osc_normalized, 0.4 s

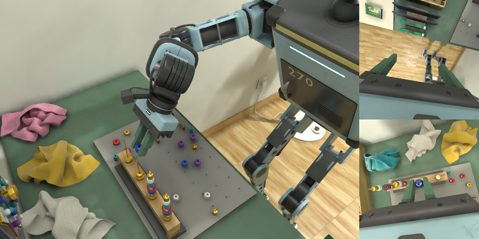R 657 -99 202, 51 0 -86, 0 -100 0, 21. L 356 325 352, 0 0 -100, 0 -100 0, 110. Base. Camera 821 311 743, -40 -57 -72, -82 57 0

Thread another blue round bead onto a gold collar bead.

[0.055, -0.002, -0.159, 0.000, 0.000, 0.000, 0.79, 0.000, 0.000, 0.000, 0.000, 0.000, 0.000, -1.00, 0.000, 0.000, 0.000]
